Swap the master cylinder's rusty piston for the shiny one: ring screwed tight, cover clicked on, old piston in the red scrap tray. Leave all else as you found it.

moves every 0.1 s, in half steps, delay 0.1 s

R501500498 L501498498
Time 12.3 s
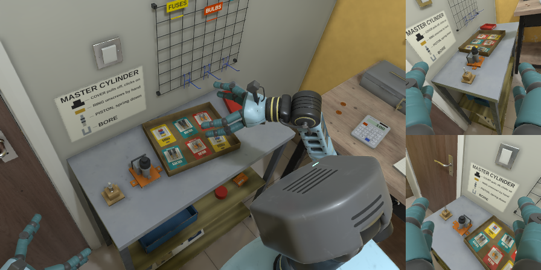C550 R513636384410533527523484596112t519434631i519566631m481566631r481434631e604682371 L429670310538529588586525455112t519566631i519434631m481434631r481566631e463703238

B503497506
B512491520
R503500502 B522483537
B531476551
B536472559
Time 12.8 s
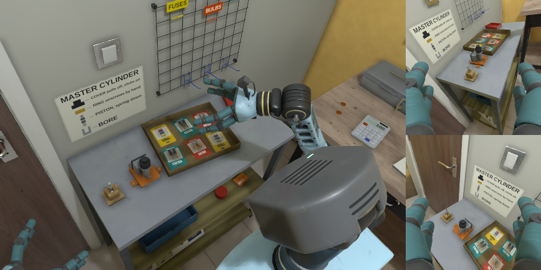C550 R505636388408533520516484597112t519434631i519566631m481566631r481434631e599682380 L428670307531528591589525462112t519566631i519434631m481434631r481566631e465703239

B537472560
B532476553
B523482539
L502500490 B512491521
hold
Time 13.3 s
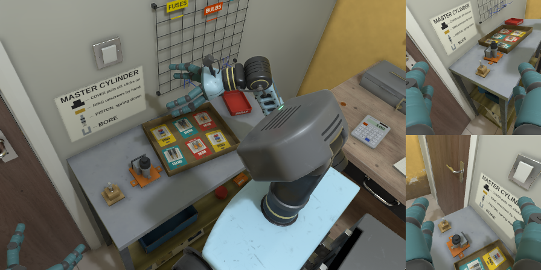C550 R486637401406533502497485599112t519434631i519566631m481566631r481434631e579682410 L425670307514529595595524479112t519566631i519434631m481434631r481566631e475703245

hold
hold
hold
hold
hold
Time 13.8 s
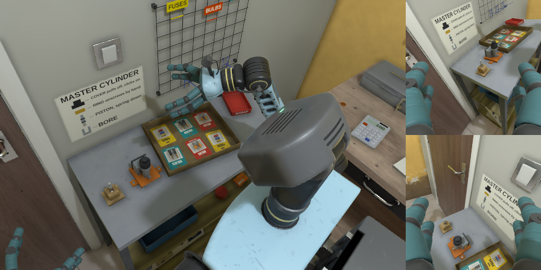C550 R486636400406533502497484599112t519434631i519566631m481566631r481434631e577682411 L425670306514528595595525479112t519566631i519434631m481434631r481566631e476703245

L503498497
hold
hold
hold
R501502502t500501500i500499500m500499500r500501500 L503500503497498500500t500499500i500501500m500501500r500499500
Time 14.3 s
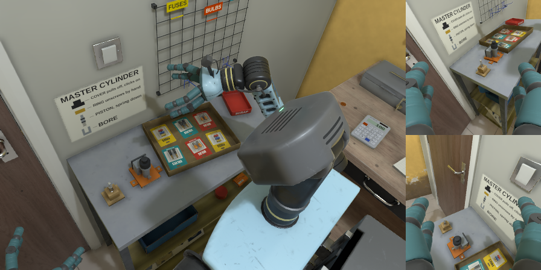C550 R486636400406533502497484599112t519434631i519566631m481566631r481434631e577682411 L425670306513529595595525479112t519566631i519434631m481434631r481566631e476703245

R498518504496502493500t500512500i500488500m500488500r500512500 L503500516484492490500t500488500i500512500m500512500r500488500
R494542508493504482500 L503502531466484482500
R486576515487510469500t500511500i500489500m500489500r500511500 L503506550447472472500t500489500i500511500m500511500r500489500
R481604521483514459500t500511499i500490499m500490499r500510499e496498501 L502512561435462466500t500489500i500511500m500511500r500489500
R481624527480518449500t500511500i500490500m500490500r500510500e488498502 L501522562428450465500t500489500i500511500m500511500r500489500
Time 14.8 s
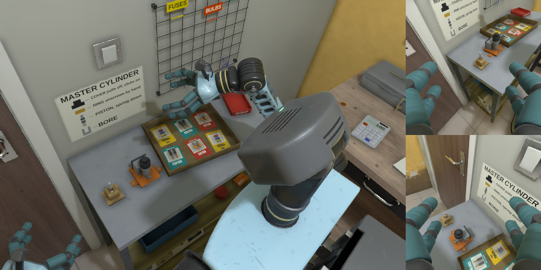C550 R484645402410543503499489599090t519447631i519554632m481554632r481446632e578682412 L425671312509546588598510485091t519553631i519446631m481446631r481554631e472700242

R483634530479520442500t500511500i500489500m500489500r500511500e480496501 L498532557427442467500t500489500i500511500m500511500r500489500
R490636532479526439500t500512500i500489500m500489500r500511500e474494504 L496544545428434472500t500489500i500511500m500511500r500489500e402406478
R497636534481530435500t500512500i500489500m500489500r500511500e469492503 L494554536432428479500t500490500i500511500m500511500r500489500e404398492
R506632535483532433500t500512500i500489500m500489500r500511500 L494564526435422485500t500496500i500504500m500504500r500496500e407400508
R511624535487534435500t500505500i500489500m500489500r500511500e468474514 L490568519439422494500t500496500i500504500m500504500r500496500e414402526
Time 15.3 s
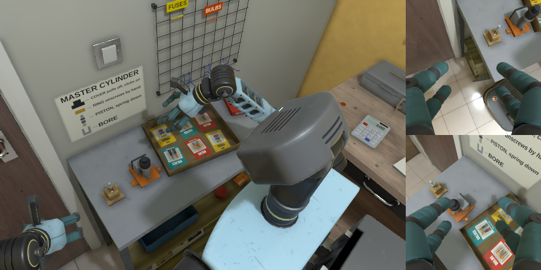C550 R481673408436577507514502599057t519465631i519538631m481538631r481462631e574682412 L424681322492584554596491528059t519536631i519461632m481461632r481538632e452683236

R513600531492530444500t500505500i500495500m500495500r500505500e477464519 L489566512448428500500t500497499i500504499m500504499r500496499e428424535
R514574525495524457500i500495500m500495500r500505500e484462521 L488556505459440504500t500489498i500516497m500516497r500484497e447448543
R511542517496516474500t500504499i500495499m500495499r500505499e490474513 L494534500474460506500t500497499i500505499m500505499r500495499e468472533
Rt500510498i500486497m500486497r500514497 L499516498t500502500i500499500m500499500r500501500
Rt500500499i500498500m500498500r500502500 Lt500505501
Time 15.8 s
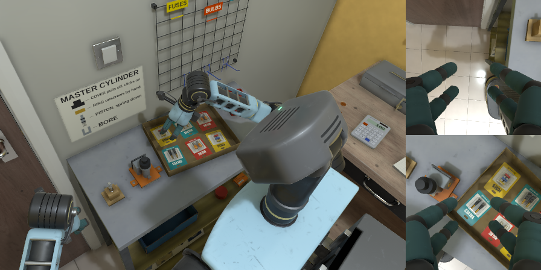C550 R484691414467594511532500595040t519473631i519529631m481529631r481471631e570676415 L421693324477596518575505566042t519529630i519471630m481471630r481529630e438668242

Rt500498500 Li500496501m500496501r500504501
Rt500495501i500505501m500505501r500495501
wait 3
R504498499 L504498499
hold
hold
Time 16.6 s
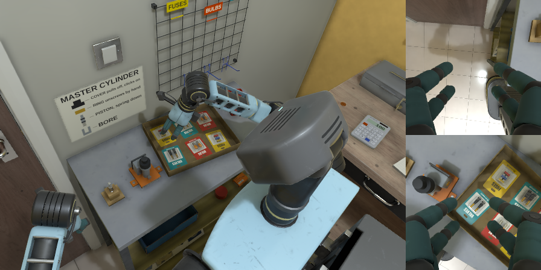C550 R484691414467594511532500595040t519472631i519528631m481528631r481472631e569675415 L421693324476596517574507567052t519534631i519466631m481466631r481534631e438668243

L503498497
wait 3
R490504482
R476512463e475496498
R454522434500498500500e454494495
R437530411
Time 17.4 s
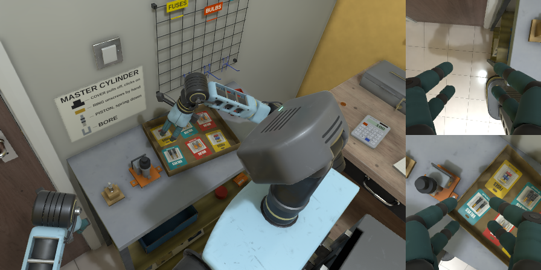C550 R483692412467594511532500595040t519472631i519528631m481528631r481472631e568676415 L421693324476596517574507567052t519534631i519466631m481466631r481534631e438668243

R429538398500496500500
R431542398
R448546421
R470546449500498500500 L503498500
R488536476
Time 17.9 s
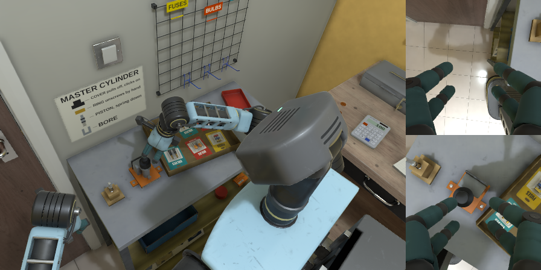C550 R469700393468594511531500595040t519472631i519528631m481528631r481472631e554677410 L421693323476596517574507567052t519534631i519466631m481466631r481534631e438668243

hold
hold
hold
hold
R501512502
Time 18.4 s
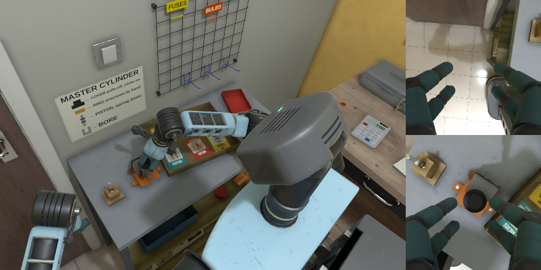C550 R467705391468594511530500595040t519472631i519528631m481528631r481472631e553679409 L421693324476596517574507567052t519534631i519466631m481466631r481534631e438668243

R503524503500502503500
R504524505
hold
R503504500500500500500
hold
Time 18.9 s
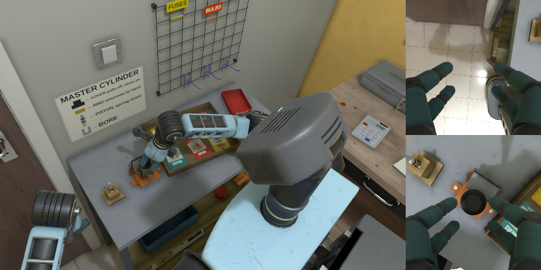C550 R467708391467594511531500595040t519472631i519528631m481528631r481472631e555680408 L421693324476596517574507567052t519534631i519466631m481466631r481534631e438668243

hold
hold
Rt500512500i500488500m500488500r500512500
hold
Rt500512500i500488500m500488500r500512500
R503500500t500503500i500496500m500496500r500504500
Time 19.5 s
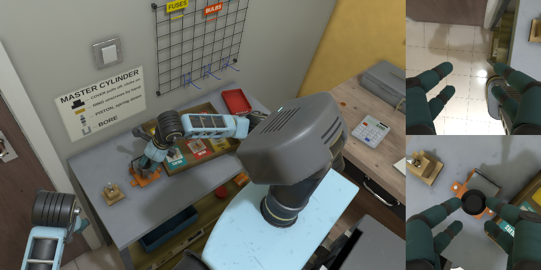C550 R467708391468594511531500595025t519480631i519521631m481521631r481479631e554680408 L421693324476596517574507567052t519534631i519466631m481466631r481534631e438668243

Rt500510496i500484494m500485494r500515494
Rt500522489i500466481m500469482r500531482
Rt500531480i500455465m500458467r500542467
R503498500m500468473r500532473
R503492500t500531481i500454464m500467473r500533473
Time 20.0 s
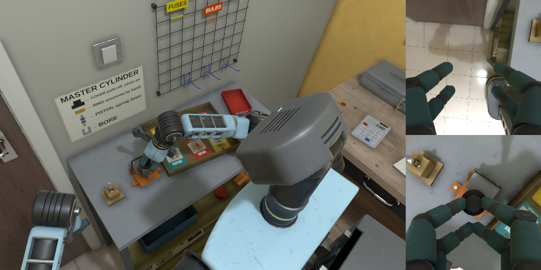C550 R467708391468594511531500595014t518485630i519516631m481505626r481495626e554680408 L421693324476596517574506567052t519534631i519466631m481466631r481534631e438668243

R503484500i500455464
R503474500
R503464500e489494499
R503454500
R503446500
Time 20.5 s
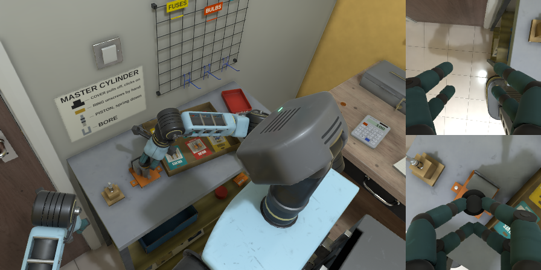C550 R467705391467594511531500595013t518486629i519516631m481505626r481495626e554679409 L421693324476596517574507567052t519534631i519466631m481466631r481534631e438668243

R503452500
R503468500
hold
hold
hold
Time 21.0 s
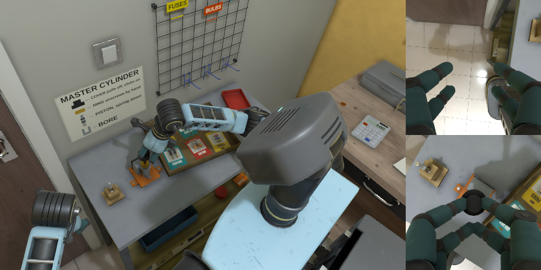C550 R467697391468594511531500595013t518486629i519516631m481505626r481495626e551676409 L421693323476596517574507567052t519534631i519466631m481466631r481534631e438668243

hold
R513502484500496500500t500526487i500459472m500472480r500528480e507496505
R525504468500494500500t500521491i500466480m500479487r500521487e515492511
R543510442500488500500t500516494i500472485m500485492r500515492e522498510
R557516425500484500500t500514495i500475488m500488494r500512494e525510505
R563530414498480501500t500513495i500478490m500491495r500509495e529524497
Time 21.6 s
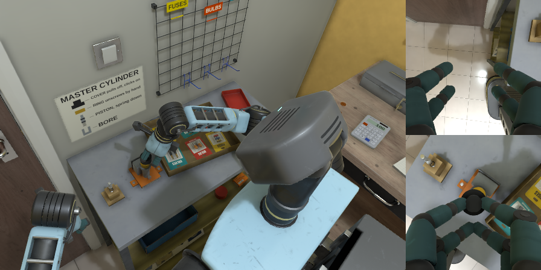C550 R470697387467594510528500596014t518485630i519516631m481505627r481495627e553675410 L421693324476596517574506567052t519534631i519466631m481466631r481534631e438668243

R562546415497480500500t500512496i500481492m500492497r500508497
R551568430499484498500t500511496i500482492m500494497r500506497
R536586453499490498500t500510497i500483494m500495498r500505498
R520596475i499484494m500495498r500505498
R511598488t500509497i499485494m500496498r500504498
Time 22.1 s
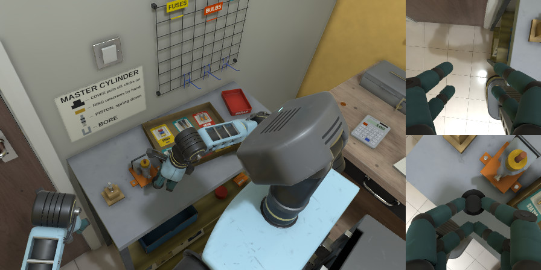C550 R481708372466594506517500599015t518484631i519516631m481506628r481494628e559681409 L421693323476596517574506567052t519534631i519466631m481466631r481534631e438668243

R506584495
R503566497m500496498r500504498
R504538499i499485494
R504520499m500497498r500503498
Ri499486494
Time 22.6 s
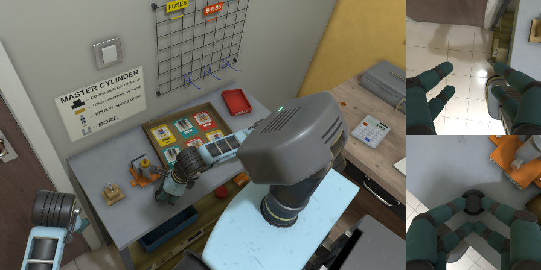C550 R482724370466594505516500599016t518484631i519516631m481506628r481494628e564686407 L421693324476596517574507567052t519534631i519466631m481466631r481534631e438668243

Ri499486494
hold
hold
R501500502
R501504502
R503508500
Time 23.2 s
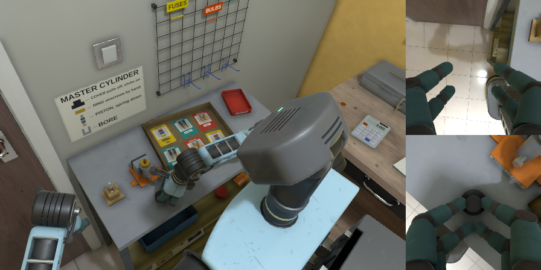C550 R482725370466594505516500599016t518484631i519516631m481506627r481494627e565686407 L421693323476596517574507567052t519534631i519466631m481466631r481534631e438668243

R502510499
R502510499
R502510499
R503510500
R503498500
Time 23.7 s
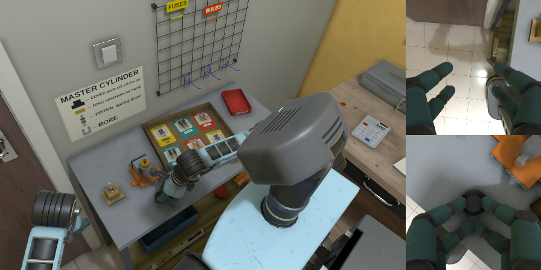C550 R482727370466594505516500599016t518485631i519516631m481506627r481494627e565686407 L421693323476595517574507567052t519534631i519466631m481466631r481534631e438668243

R503498500
hold
hold
hold
hold
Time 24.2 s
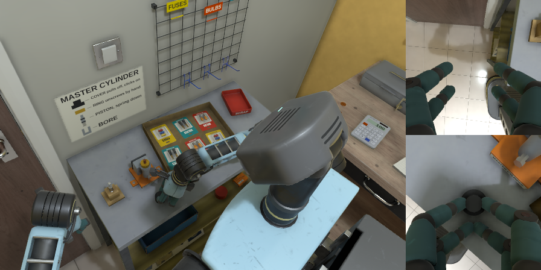C550 R482727370466594505516500599016t518485631i519517631m481506627r481494627e565686407 L421693324476596517574507567052t519534631i519466631m481466631r481534631e438668243

Rt500505498i499491497m500498499r500502499 Lt500495500i500505500m500505500r500495500
R503496500t500501500i500499500m500499500r500501500
R503490500t500498500i500502500m500502500r500498500 Li500505500m500505500r500495500
R503482500t500496500i500504500m500504500r500496500 L504498502500502500500t500493499i500511498m500511498r500489498
R502478499t500492500i500507500m500511501r500489501 L514500517494518502500t500499500i500501500m500501500r500499500e490496519
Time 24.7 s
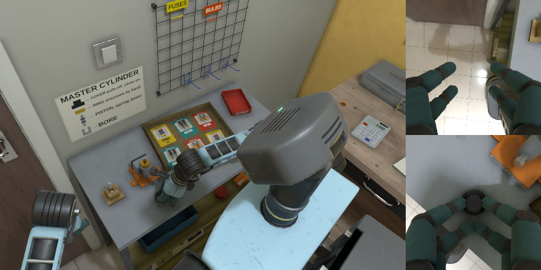C550 R482726370466594505516500599019t518483631i519519631m481508628r481492628e565686407 L421693324476596517574507567042t519529631i519470631m481470631r481530631e438668243

R502474499t500492500i500508500m500513502r500487502 L526502536488538502500e481498542
R503458500t500495500i500504500m500512503r500488503 L540502566480568504500i500497501m500497501r500503501e469492574
R504438502m500509502r500491502 L554504591474592504500e461482599
R506408508500502500500 L562504610470610505500e458466620
R513386515500504500500m500504501r500496501 L566504620469620503500e465460635
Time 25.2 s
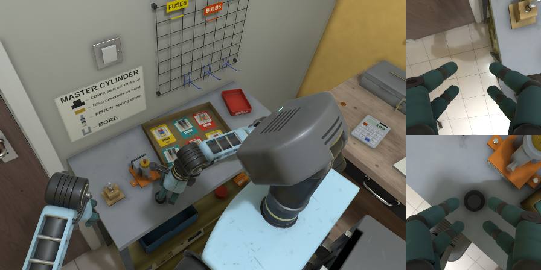C550 R482718370466594505516500599034t518475631i519525631m481522630r481478630e563684408 L428694335481597514594514532040t519528631i519472631m481472631r481528631e433667253

R532390541499514498500e499450533 L568504626470626502500e479462644
R551408569499526496500e531442545 L571504632473628499500e491456647
R569436596498536494500 L573506638476630500500e508460651
R578460610498542494500 L574506642479630497500
R582474617498544494500 L577508645482630494500
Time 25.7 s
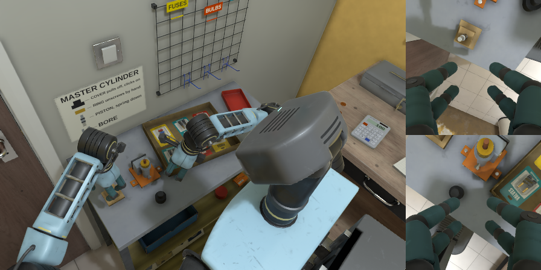C550 R490699382469595509530501595034t518475631i519525631m481525631r481475631e566675415 L441695361490599506582512445040t519528631i519472631m481472631r481528631e429659282

R583482619499546496500 L578512644485628492500
R579484617500544494500 L576524635488620492500
R574486608502542496500 L569538617492606491500
R561488587502534496500 L549552582496574493500
R546490563502526499500 L528554545499542496500
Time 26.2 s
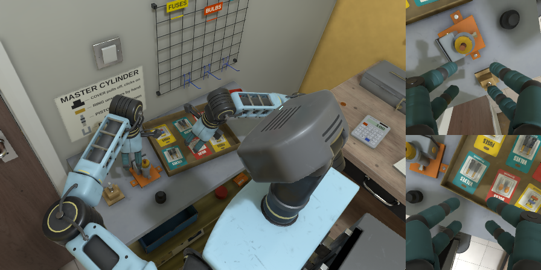C550 R506695406475595516558501582034t518475631i519525631m481525631r481475631e587667419 L456700389498600499513500401040t519528631i519472631m481472631r481528631e441654312

R526494536502516499500 L511542517
hold
hold
hold
R502498499
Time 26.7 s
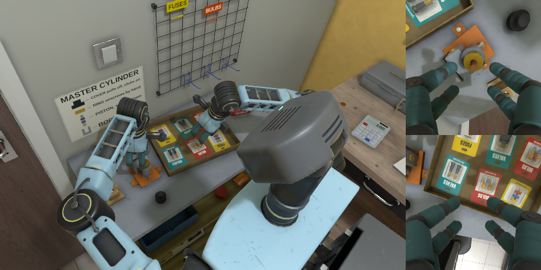C550 R511694413478596519565500576034t518475631i519525631m481525631r481475631e594664419 L458706393499600499501499400040t519528631i519472631m481472631r481528631e446656317

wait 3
R499498496 L499498496
R499498496
hold
hold
L499510496502504499500
L499522496502506499500
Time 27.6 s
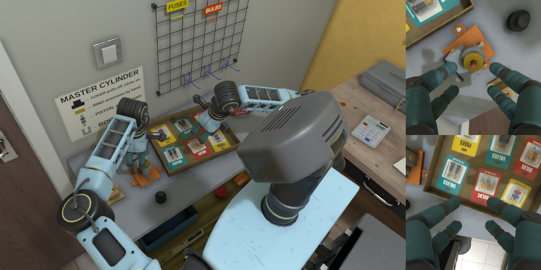C550 R511694413478596519565500576034t518475631i519525631m481525631r481475631e594664419 L458706393499600500501500400040t519528631i519472631m481472631r481528631e446656317

L500530497502506499500
L500530497502506499500
L500520497
hold
hold
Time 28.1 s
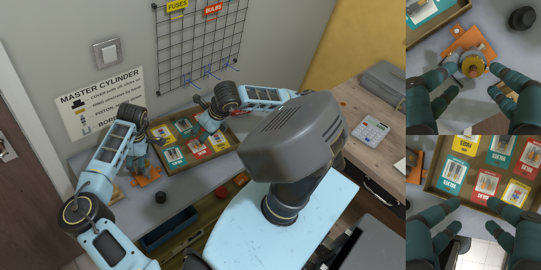C550 R511694413478596519565500576034t518475631i519525631m481525631r481475631e594664419 L458712393500600500497500400040t519528631i519472631m481472631r481528631e446658317

L500500497
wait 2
Lt500488500i500512500m500512500r500488500
Li500513500m500513500r500487500
Lt500488500i500512500m500512500r500488500
Lt500492497i500514495m500513495r500487495
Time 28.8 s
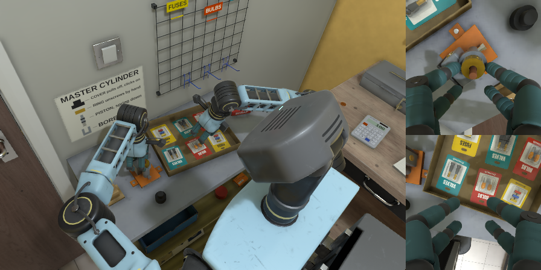C550 R511694413478596519565500576034t518475631i519525631m481525631r481475631e594664419 L458712393500600500497500400026t519520631i519478632m481479632r481521632e446658316

Lt500481491i500530485m500526486r500474486
L500500497t500475486i500540475m500533478r500467478
L500498494500490500500t500477488i500537478m500523485r500477485
L501498492500472500500t500474487i500540476m500523485r500477485
L501498486500438500500t500472486i500542473m500526483r500474483
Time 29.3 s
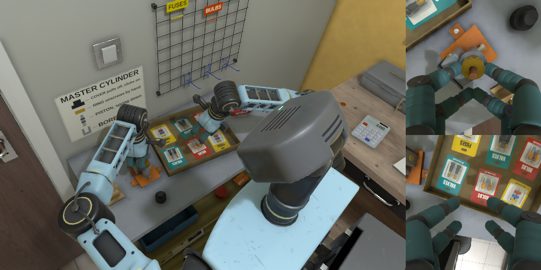C550 R511694413478596519565500576034t518475631i519525631m481525631r481475631e594664419 L458712393500600500498500400022t518518630i519481631m481495626r481505626e446658316

L503498482500400500500t501470485i500544471m500527481r500473481e495518485
L506498476500372500500e495524485
L512498477500356500500t501471485
L516498479499350498500t500472486i500543473m500526482r500474482
L520498483499346498500i500542474m500525483r500475483
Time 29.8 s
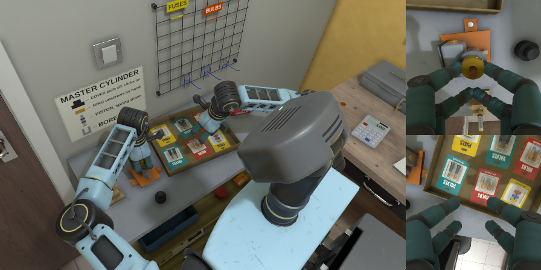C550 R511694413478596519565500576034t518475631i519525631m481525631r481475631e594664419 L459712390500600501561501420021t519518630i519481631m481495626r481505626e445662314

L521498487499346498500
L525498492500346500500t500473487i500541474m500524483r500476483e514526501
L524498498500348500500i500540475m500524484r500476484e519526507
L524498503502348499500e523526512
L521498509502348499500e526524515
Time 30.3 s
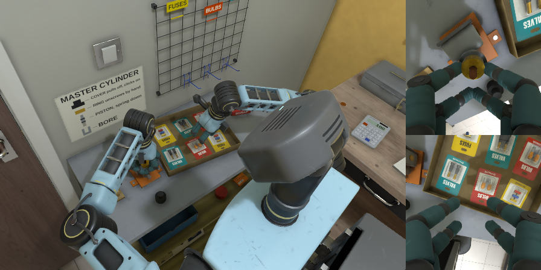C550 R511694413478596519565500576034t518475631i519525631m481525631r481475631e594664419 L464712388500600500599500516021t519518630i519481631m481495626r481505626e446666313

L518498511502346499500t500474488i500540476m500523485r500477485e528522518
L513498515500346500500e531518521
L510498518500346500500i500539477e532514522
L504498520500348500500t500474488m500522485r500478485e532510522
R499498496 L500498521502348499500i500538477e525502520
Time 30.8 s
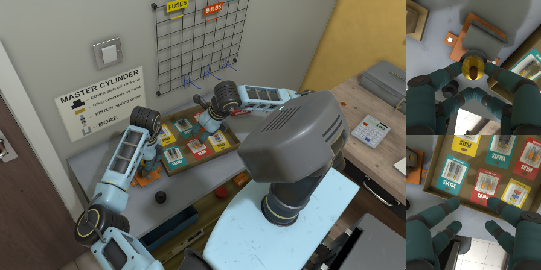C550 R511694413478596519565500576034t518475631i519525631m481525631r481475631e594664419 L467712391500600500531500595021t519519630i519481631m481495626r481505626e452671317

L496498520502348499500t500475489m500522486r500478486e520496520
L489498518502346499500
L485498516500346500500
L481498511500346500500e513496512
L478498508500348500500e508494509
